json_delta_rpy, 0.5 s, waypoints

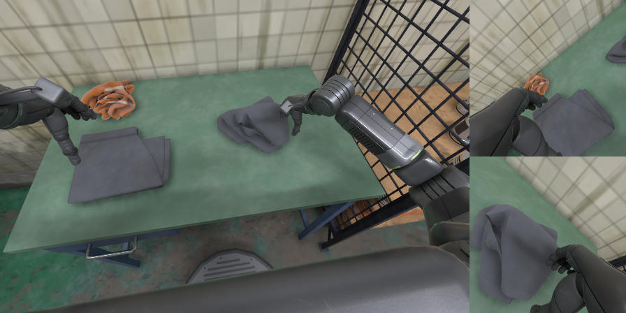R 505 -262 912, 0 0 -100, 99 12 0, 70, tips 15 4 124, 21 89 125, 4 89 125, -12 90 122, -27 89 109. L 379 261 1093, 0 0 -100, -100 0 0, 96, tips 15 12 123, 21 -106 124, 4 -106 125, -13 -107 122, -28 -104 102. Base. Head -9 56. Camera 66 -10 1424, 54 -8 -84, -15 -99 0

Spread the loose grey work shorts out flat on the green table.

{"right": {"position": {"x": 1.2, "y": 1.0, "z": -50.4}, "rotation": {"roll": 0.0, "pitch": -0.1, "yaw": 0.0}, "thumb": {"thumb_x": 0.2, "thumb_y": 0.5, "thumb_z": -0.1}, "index": {"index_x": 0.0, "index_y": 0.0, "index_z": 0.7}, "middle": {"middle_x": 0.0, "middle_y": -0.1, "middle_z": 0.0}, "ring": {"ring_x": 0.0, "ring_y": -0.2, "ring_z": 0.0}, "little": {"little_x": -0.2, "little_y": 1.9, "little_z": -1.1}}, "left": {"position": {"x": 0.2, "y": 0.0, "z": 0.0}, "rotation": {"roll": 0.0, "pitch": -0.1, "yaw": 0.0}}, "base": {"forward": 0.0, "left": 0.2, "turn_left": 0.0}}
